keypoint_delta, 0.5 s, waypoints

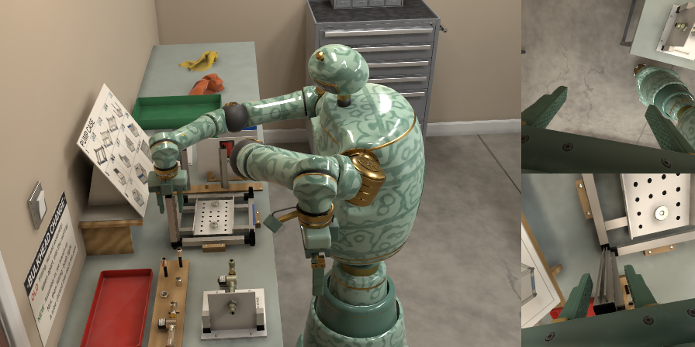R -296 1039 1510, 0 100 0, 100 0 3, 46. L 84 801 940, 1 100 0, -5 0 100, 110. Base. Camera 1187, -1 52 85, 100 3 0

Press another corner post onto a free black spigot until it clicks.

R499425507500499502500500497 L501500500 B500500500
